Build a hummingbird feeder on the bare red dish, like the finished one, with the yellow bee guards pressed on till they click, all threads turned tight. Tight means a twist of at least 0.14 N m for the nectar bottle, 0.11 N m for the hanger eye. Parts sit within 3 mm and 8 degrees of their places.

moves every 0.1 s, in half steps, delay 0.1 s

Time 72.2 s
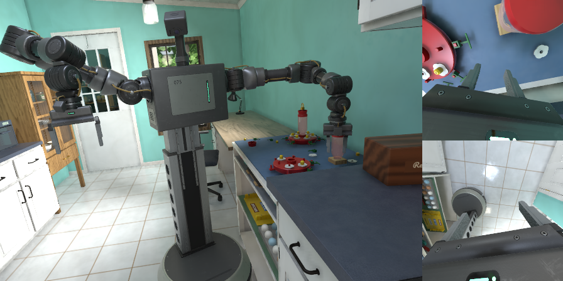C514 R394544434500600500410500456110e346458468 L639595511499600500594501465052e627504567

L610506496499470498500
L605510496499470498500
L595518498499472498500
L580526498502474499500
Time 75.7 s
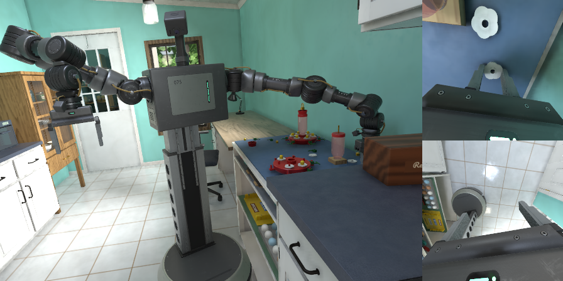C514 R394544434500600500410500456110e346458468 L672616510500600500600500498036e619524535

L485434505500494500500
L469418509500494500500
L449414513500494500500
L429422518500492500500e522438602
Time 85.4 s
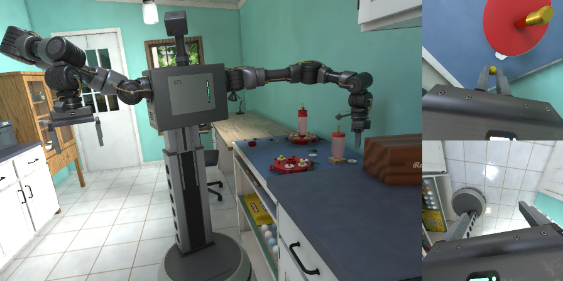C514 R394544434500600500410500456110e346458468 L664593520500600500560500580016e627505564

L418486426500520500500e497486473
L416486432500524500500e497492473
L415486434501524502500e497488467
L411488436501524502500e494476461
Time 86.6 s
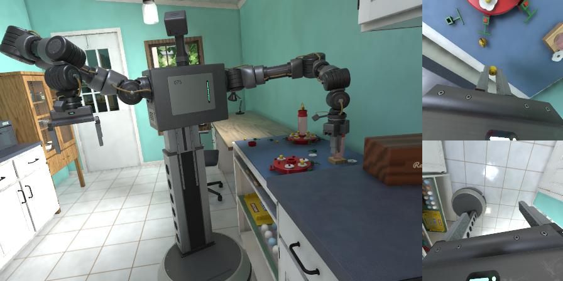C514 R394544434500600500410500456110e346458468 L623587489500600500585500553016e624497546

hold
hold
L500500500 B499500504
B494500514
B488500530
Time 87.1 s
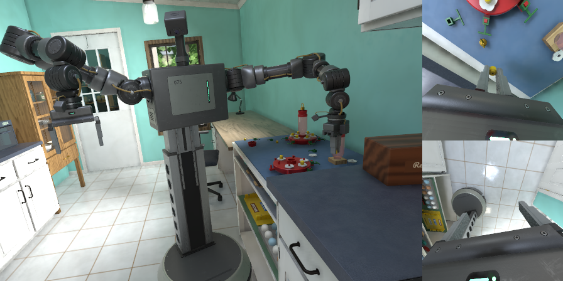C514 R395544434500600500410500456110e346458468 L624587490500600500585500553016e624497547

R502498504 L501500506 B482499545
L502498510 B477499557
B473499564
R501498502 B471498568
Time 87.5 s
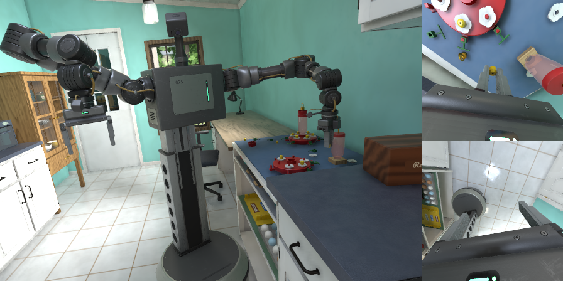C514 R407544432500600500416500445110e355458460 L627587517500600500577500563016e620497573

B471498572
L498500501 B472498568
B475499559
L500500500 B479499549
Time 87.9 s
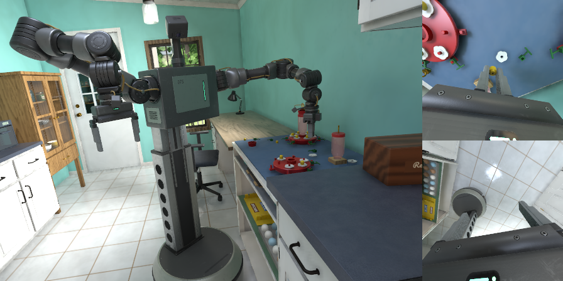C514 R428544434500600500430500429110e371458449 L625587563500600500562500578016e606497617

B484499539
R498502496 L499498494 B490500525
R498502496 L501500493
R498502496 L501502493
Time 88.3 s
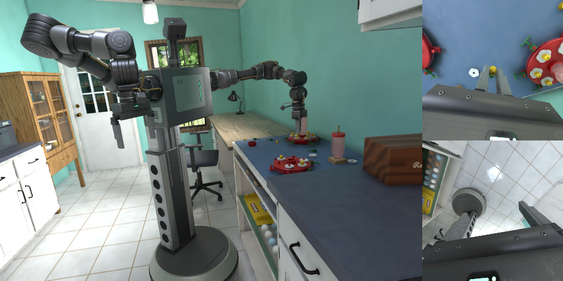C514 R440544437500600500439500421110e381458445 L619587589500600500552500585016e594497640

hold
hold
L499498503
hold
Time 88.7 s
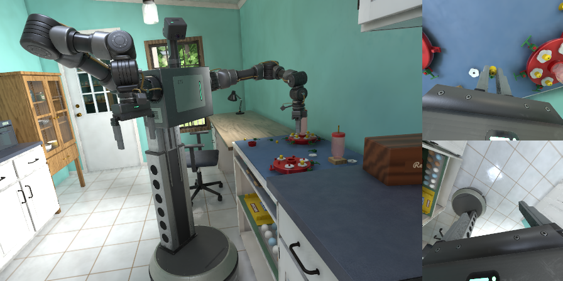C514 R440544436500600500439500421110e381458445 L620587588500600500552500585016e594497639

hold
hold
hold
hold
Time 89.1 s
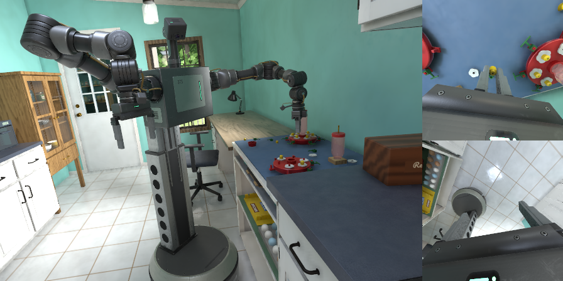C514 R440544436500600500439500421110e381458445 L620587588500600500552500585016e594497639

L499500498
L494502481500508500500
L489506459500516500500
L482508429500526500500
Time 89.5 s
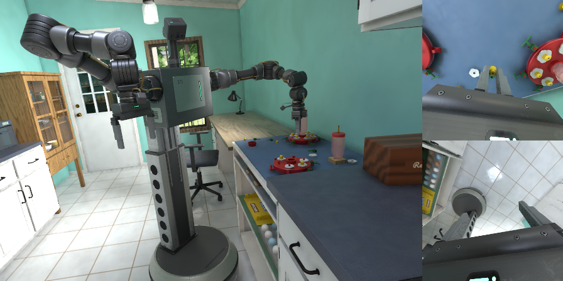C514 R440544436500600500439500421110e381458445 L619587587500600500554500584016e595497638

L478510405500532500500
L475512396500536500500
L473514392500540500500e503500401
L473514392500540500500e497500397
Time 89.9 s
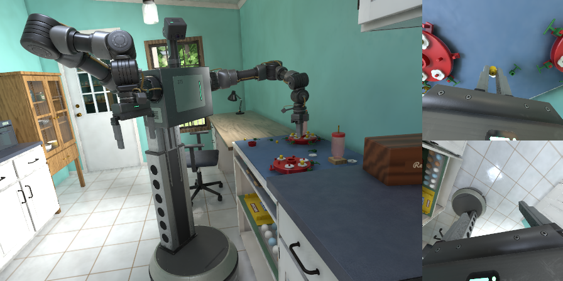C514 R440544436500600500439500421110e381458445 L615589569500600500571500571016e597498623

L473514392500540500500e491502399
L472514394500540500500e485506400
L475514396499538498500e481508401
L477514407500536500500e478508409
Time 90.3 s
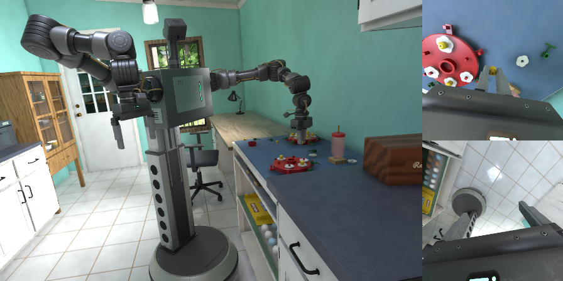C514 R440544436500600500439500421110e381459445 L610592547500600500588500547016e595499601

L481516421498534501500
L485520439500526500500
L488518453499516498500
L492522471
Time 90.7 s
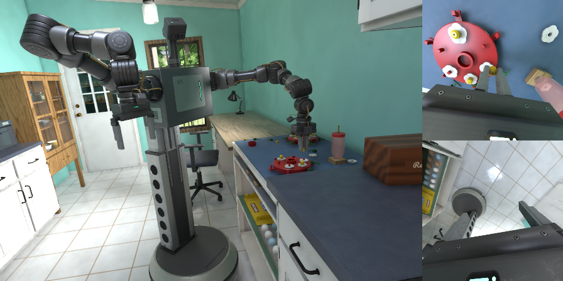C514 R440544436500600500439500421110e381458445 L606596530500600500597500525016e590501583

L495520485
L499516494
L502510499
L501506502
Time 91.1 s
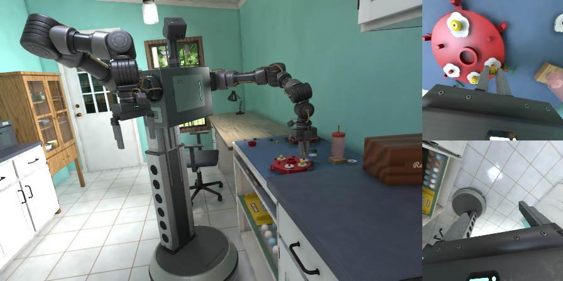C514 R440544436500600500439500421110e381458445 L604600525500600500597500522016e588504579

hold
hold
L500500500
hold
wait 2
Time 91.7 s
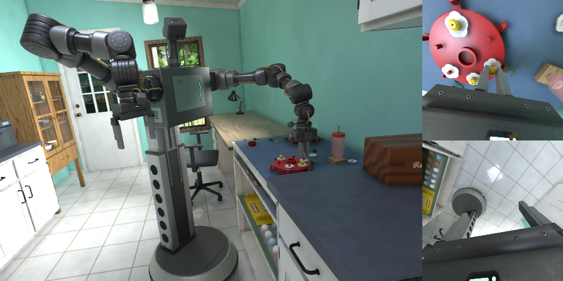C514 R440544436500600500439500421110e381458445 L604600525500600500597500523016e588505579

L499502498
L499506498
L499510498
L500512500
L500512500
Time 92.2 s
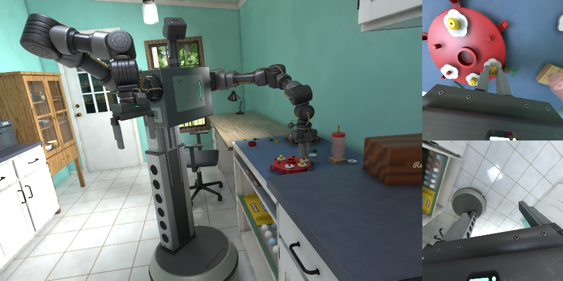C514 R440544436500600500439500421110e381458445 L604602525500600500597500523016e588506578

L500512500
L500510500
L500510500
L500512500
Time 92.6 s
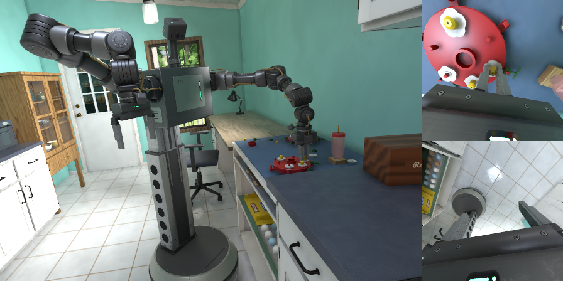C514 R440544436500600500439500421110e381458445 L604604525500600500597500523016e588508578

L500516500
L501518502
L501520502
L498516501
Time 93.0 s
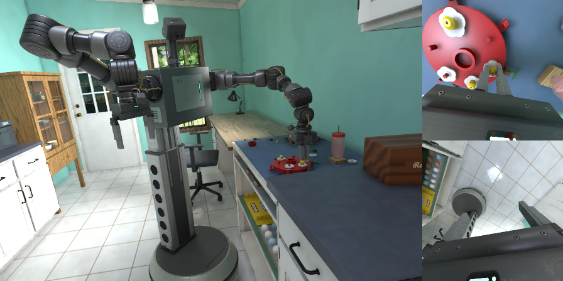C514 R439544436500600500439500421110e381458445 L604604525501600500597499523016e588508577

L498512501
L498506501
L498502501
L498496501
L498494501
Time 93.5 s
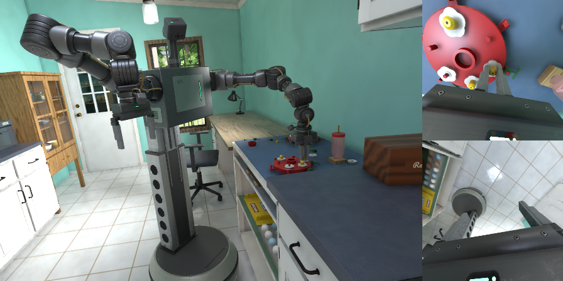C514 R440544436500600500439500421110e381458445 L604604525500600500597500523016e588508578

hold
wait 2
L500498500
hold
hold
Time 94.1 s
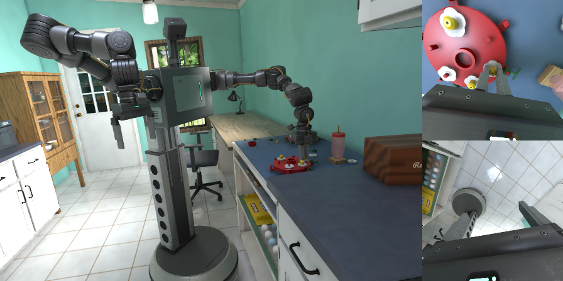C514 R440544436500600500439500421110e381458445 L604604525501600500597499523016e588508578

hold
L500500500
L500502500499500503512
hold
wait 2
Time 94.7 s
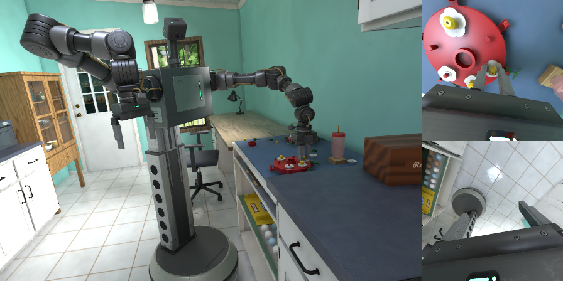C514 R440544436500600500439500421110e381458445 L604604525500600500597500522028e588508578

L499498503
L501484502
L505466507500502500524
L522458530500504500500e513462529
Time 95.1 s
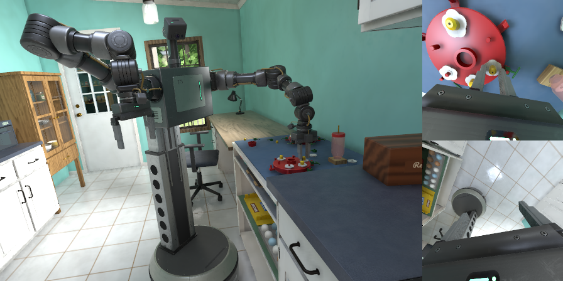C514 R440544436500600500439500421110e381458445 L605602525500600500597501522034e588507578

L538462558500506500500
L551482578500506500500
L560500588500508500500
L562514589500508500500
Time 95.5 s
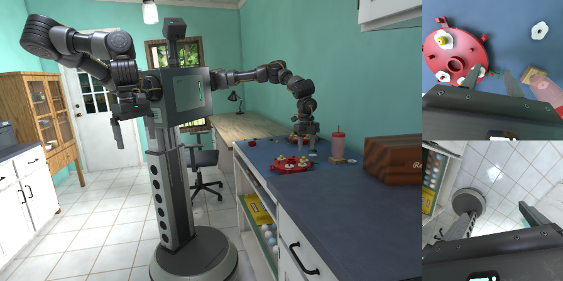C514 R439544436500600500439500421110e381458445 L613596538500600500598500518052e592501588

L562520589500506500500
L555522583500506500500e511504552
L550522576502506499500
L545522563500506500500
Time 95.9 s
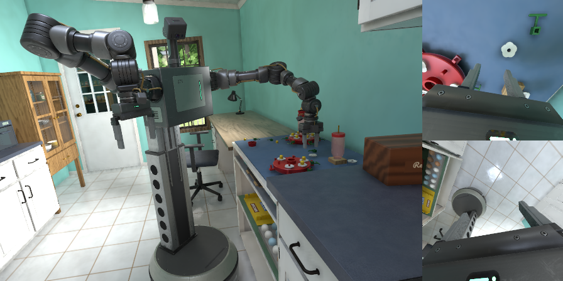C514 R440544436500600500439500421110e381458445 L625600555500600500599500513052e595502601

L535526550
L521524528e505526515
L507518512e501522508
L501510502e501514502
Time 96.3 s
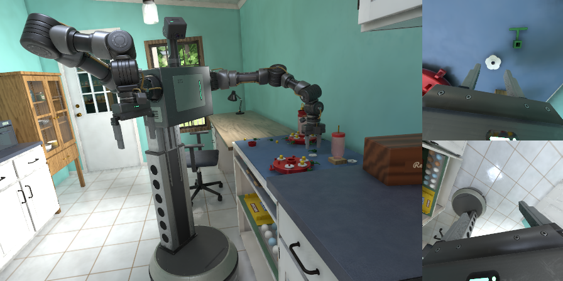C514 R440544436500600500439500421110e381458445 L631605564499600500599501511052e596505606

L499502498e500504500
hold
hold
hold
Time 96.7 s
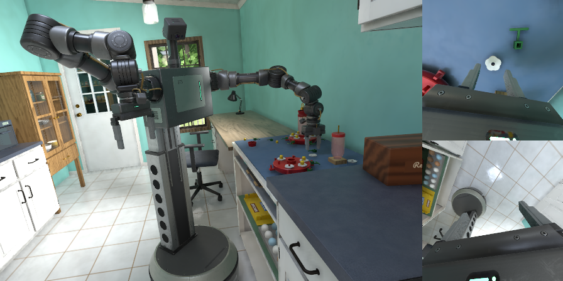C514 R439544436500600500439500421110e381458445 L631606564499600500599501511052e596507606

L500512500502506499500
L500526500502510499500
L500538500500510500500
L500542500
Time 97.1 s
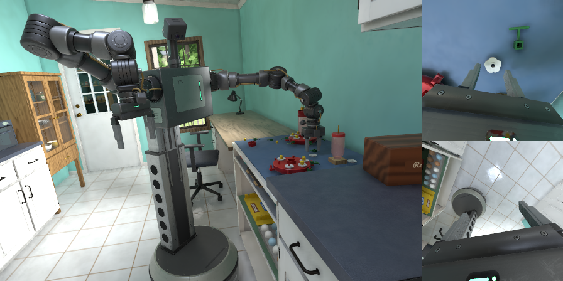C514 R440544436500600500439500421110e381458445 L631609564500600500600500507052e596509605

L499534503
L500522500499502498500
L500510500
hold
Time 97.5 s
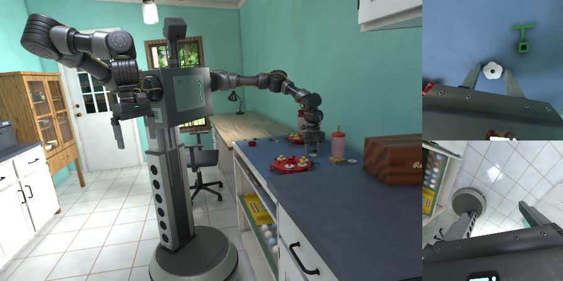C514 R440544436500600500439500421110e381458445 L631616564500600500600500505052e596513604

hold
L500500500500500500480
hold
hold
hold
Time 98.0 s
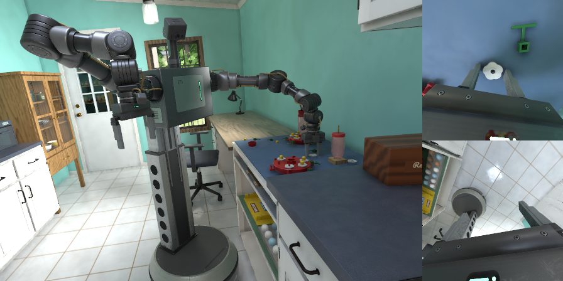C514 R440544436500600500439500421110e381458445 L631616564500600500600500504048e596514604

hold
hold
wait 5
L500480500500498500500
L497460497
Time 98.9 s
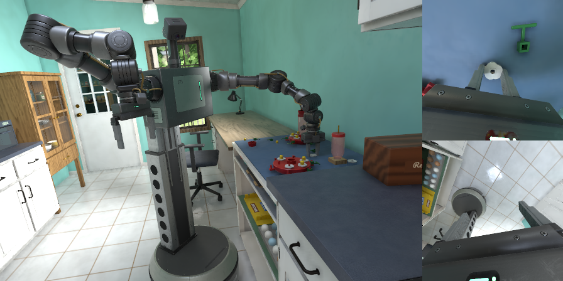C514 R440544436500600500439500421110e381458445 L631616564500600500600500505036e596514604

L484436487500496500500
L466424476500494500500
L443430459501492502500
L427450447501492502500e498464486
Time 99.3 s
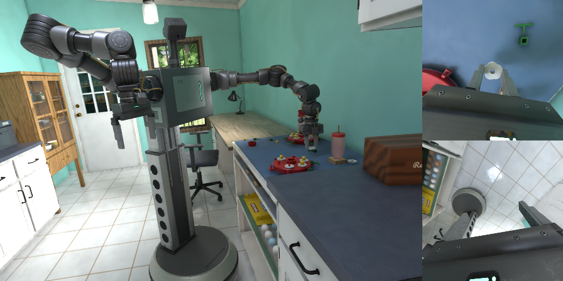C514 R440544436500600500439500421110e381458445 L626602560501600500600499508036e596506607

L417472438501492502500
L414486437500494500500
L417496440500494500500
L424498446500494500500
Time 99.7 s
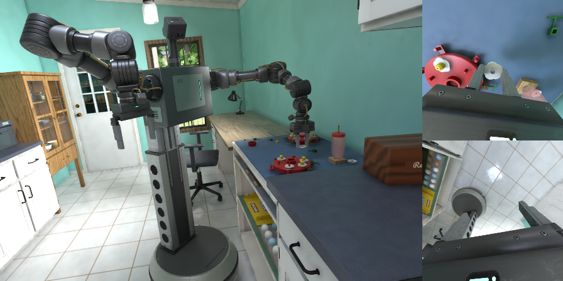C514 R440544436500600500439500421110e381458445 L607597546501600500599499514036e595502600

L436506453501494502500
L450512465e491508465
L471516478e494508476
L486516488e496508486
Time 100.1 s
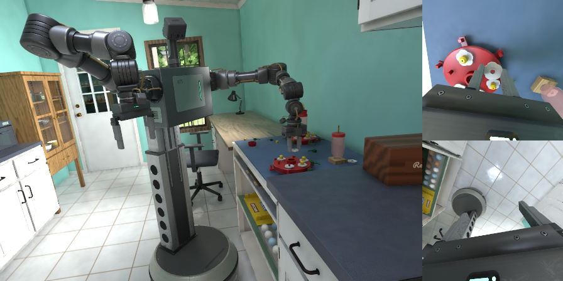C514 R439544436500600500439500421110e381458445 L597598539500600501599500517036e594503594

L497514497
L498510501
L500506500
hold
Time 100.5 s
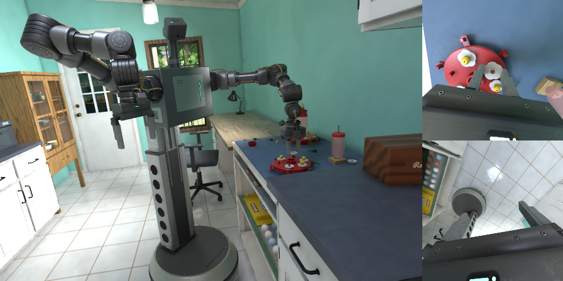C514 R440544436500600500439500421110e381458445 L596601538500600500599500517036e593505592

hold
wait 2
L500502500
L500506500
L500510500
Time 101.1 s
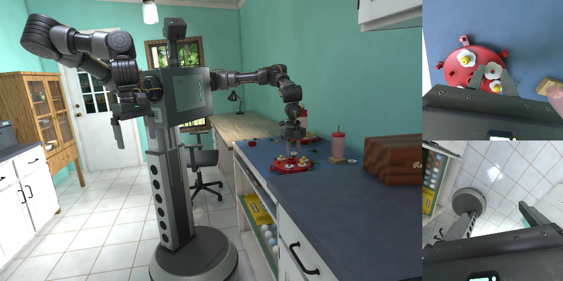C514 R440544436500600500439500421110e381458445 L596601538500600500599500517036e593505592

L500512500
L500512500
L500512500
L500510500
